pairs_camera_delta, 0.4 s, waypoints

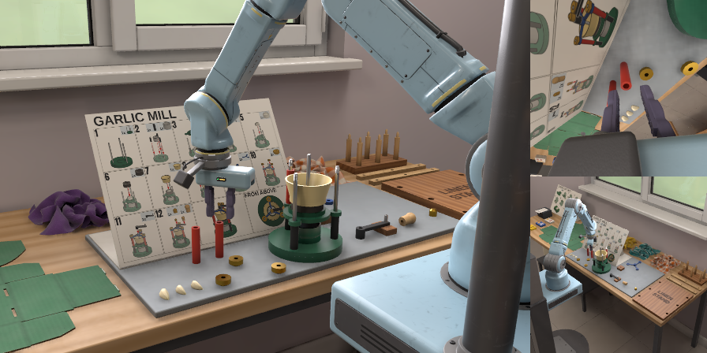R -99 64 1119, -1 96 28, 96 9 -26, 28. Base. Camera 1252, 1 -96 -29

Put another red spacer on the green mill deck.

position x=+3 y=+32 z=+10 rotation rx=+0.0 ry=-0.2 rz=+0.0 | base forward=+0 left=+0 turn_left=+0.0
